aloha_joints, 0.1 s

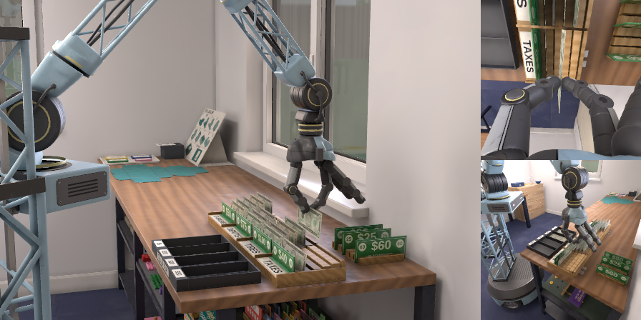R joints 43 36 5 105 -5 39 2, 565 -411 177, 0 0 -100, 80 -60 0, 0, tips 0 -12 175, 30 125 157, 0 10 177, -30 125 157. Torso joints 517. Base. Camera -819 -1223 539, 79 59 -15, 60 -80 0
[0.756, 0.630, 0.095, 1.837, -0.086, 0.678, 0.028, 0.00, 0.000, -0.012, 0.175, 0.030, 0.125, 0.157, 0.000, 0.010, 0.177, -0.030, 0.125, 0.157, 0.517, 0.000, 0.000, 0.000]

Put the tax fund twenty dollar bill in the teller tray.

[0.792, 0.600, 0.140, 1.902, -0.101, 0.629, -0.077, 0.00, 0.000, -0.010, 0.175, 0.030, 0.124, 0.158, 0.000, 0.008, 0.177, -0.030, 0.125, 0.157, 0.517, 0.000, 0.000, 0.000]
